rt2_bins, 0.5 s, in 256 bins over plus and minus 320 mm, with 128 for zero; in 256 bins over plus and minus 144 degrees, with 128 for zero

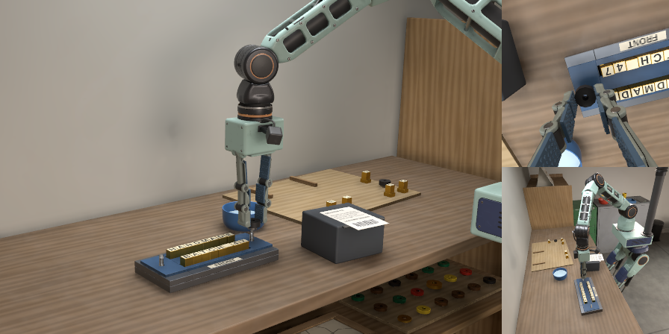R 445 349 884, 0 0 -100, 0 100 0, 28. Base. Camera -521 1166 1298, 74 -62 -25, -64 -77 2

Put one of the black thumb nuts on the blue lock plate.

0 128 128 123 128 128 115 221 128 128 128
